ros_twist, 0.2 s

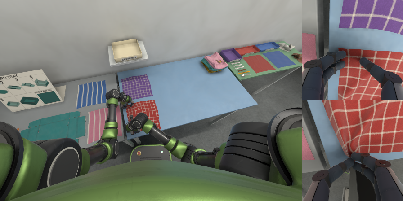R 284 118 805, 0 -2 -100, 14 -99 2, 0, tips 0 -6 143, 12 6 145, -12 6 145. L 511 182 778, 0 2 -100, 28 -96 -2, 28, tips 0 23 145, 12 -22 147, -12 -22 146. Base. Camera 98 -2 1634, 48 -2 -88, -4 -100 0

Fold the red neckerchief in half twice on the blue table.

right_twist: {linear: {x: 0.000, y: 0.000, z: 0.000}, angular: {x: 0.00, y: 0.00, z: 0.00}}
right_gripper: {position: 0.000}
right_thumb: {thumb_x: 0.000, thumb_y: 0.000, thumb_z: 0.000}
right_index: {index_x: 0.000, index_y: 0.000, index_z: 0.000}
right_middle: {middle_x: 0.000, middle_y: 0.000, middle_z: 0.000}
left_twist: {linear: {x: 0.000, y: 0.000, z: -0.006}, angular: {x: 0.00, y: 0.00, z: 0.00}}
left_gripper: {position: 0.028}
left_thumb: {thumb_x: 0.000, thumb_y: 0.000, thumb_z: 0.000}
left_index: {index_x: 0.000, index_y: 0.000, index_z: 0.000}
left_middle: {middle_x: 0.000, middle_y: 0.000, middle_z: 0.000}
cmd_vel: {linear: {x: 0.000, y: 0.000}, angular: {z: 0.00}}
